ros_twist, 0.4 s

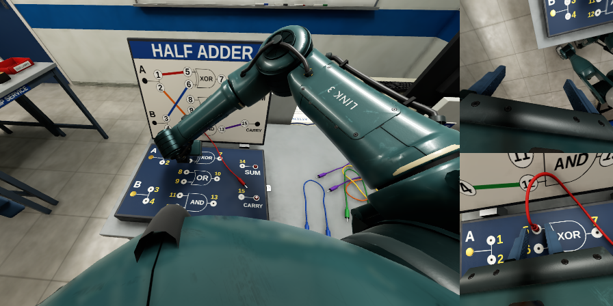R 528 -4 69, 56 -17 -81, -29 -96 0, 30. L 349 321 275, 1 -1 -100, -74 -68 0, 110. Base. Head -17 50. Camera 103 -23 534, 61 -19 -77, -30 -95 0

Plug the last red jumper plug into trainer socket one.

right_twist: {linear: {x: -0.032, y: 0.003, z: 0.091}, angular: {x: 0.03, y: 0.10, z: 0.03}}
right_gripper: {position: 0.030}
left_twist: {linear: {x: 0.000, y: 0.000, z: 0.000}, angular: {x: 0.00, y: 0.00, z: 0.00}}
left_gripper: {position: 0.110}
cmd_vel: {linear: {x: 0.000, y: 0.000}, angular: {z: 0.000}}
head: {pan: 0.00, tilt: 0.00}
